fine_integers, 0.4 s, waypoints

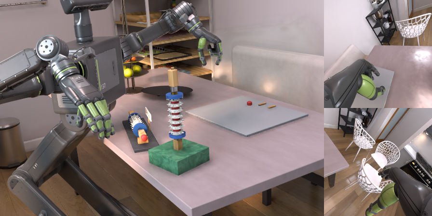R 298 -462 267, 0 0 -100, 94 -35 0, 96, tips 15 -12 123, 21 106 124, 4 106 125, -13 107 122, -28 104 102. L 441 202 294, 1 -11 -99, -99 -16 1, 20, tips 15 -23 124, 15 -71 125, 6 -44 75, -10 -40 66, -21 -39 59. Base. Camera 816 -1284 604, -35 89 -30, 93 35 -8
29845,-46231,26717,-25741,-17916,14,9600,1495,-1203,12307,2111,10565,12424,395,10633,12532,-1254,10668,12163,-2814,10436,10223,44082,20174,29361,23273,-19889,1260,1972,1457,-2260,12415,1533,-7108,12516,635,-4355,7460,-992,-4033,6600,-2135,-3904,5938,0,0,0

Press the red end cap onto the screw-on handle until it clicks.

29855,-46217,26722,-25747,-17922,23,9600,1492,-1200,12307,2112,10562,12425,393,10631,12533,-1256,10666,12164,-2815,10434,10224,46118,30514,23328,27115,-14157,2118,2017,1468,-2221,12420,1520,-7140,12519,631,-4355,7470,-994,-4032,6604,-2139,-3888,5862,-3,0,1
